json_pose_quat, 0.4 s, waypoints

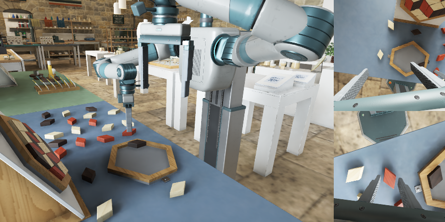R 462 -14 39, 0 0 -100, 33 94 0, 53. L 507 382 315, 0 -1 -100, 40 -92 1, 128. Base. Camera 807 902 458, -49 -81 -33, -86 51 2
{"right": {"position": [0.462, -0.014, 0.039], "rotation": [0.001, -0.168, -0.986, 0.002], "gripper": 0.053}, "left": {"position": [0.507, 0.382, 0.315], "rotation": [0.004, 0.979, 0.204, -0.001], "gripper": 0.128}, "base": [0.000, 0.000, 0.000]}

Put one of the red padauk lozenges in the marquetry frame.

{"right": {"position": [0.463, -0.014, 0.026], "rotation": [0.000, -0.175, -0.985, 0.002]}, "left": {"position": [0.507, 0.381, 0.315]}}
